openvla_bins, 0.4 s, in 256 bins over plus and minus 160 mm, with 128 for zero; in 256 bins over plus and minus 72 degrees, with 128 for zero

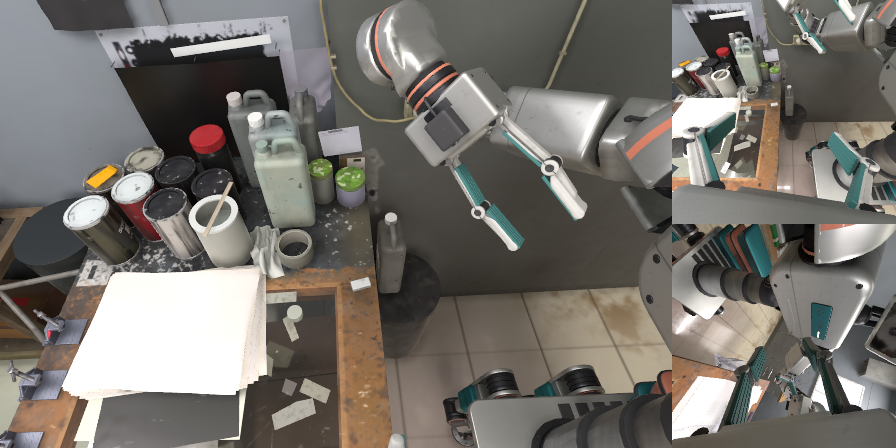R 232 -6 436, 60 79 -8, 53 -47 -70, 65. L 129 207 343, -2 -29 96, 99 15 6, 144. Camera 828, -6 -61 -79

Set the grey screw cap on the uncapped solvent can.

100 158 145 117 168 112 116 128 128 128 128 128 128 255
